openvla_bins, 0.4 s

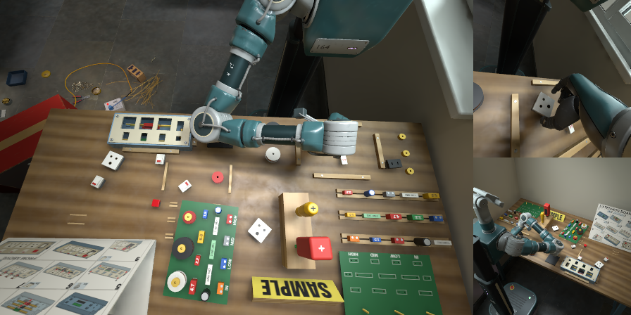R 272 -67 683, 0 33 94, 60 -76 27, 39, tips 15 10 124, 15 84 125, 6 43 75, -10 40 66, -21 39 60. Base. Camera 667, 1 -33 -95

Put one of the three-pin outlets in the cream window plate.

125 131 141 128 128 128 102 128 128 128 128 128 128 128 128 128 128 128 128 128 128 128 128 128 128
